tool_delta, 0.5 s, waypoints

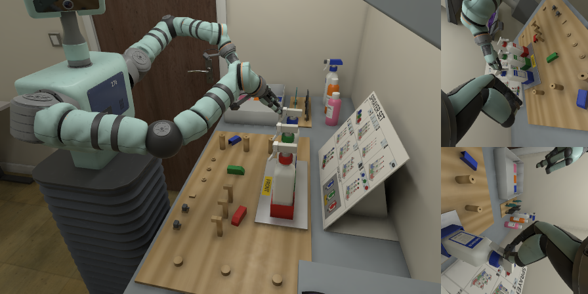R 169 396 865, 67 73 -14, 19 1 98, 5, tips 15 28 104, 13 53 105, 6 38 53. L 59 376 1080, 32 94 12, -36 0 93, 0, tips 18 -37 67, 14 -40 105, 5 -37 62. Base. Camera 647, -3 52 85, 100 5 0

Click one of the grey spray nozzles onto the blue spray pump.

R510500495500496500495t499517494i503484494m500500500 L499500501t500500500i500500500m500500500 B500500500
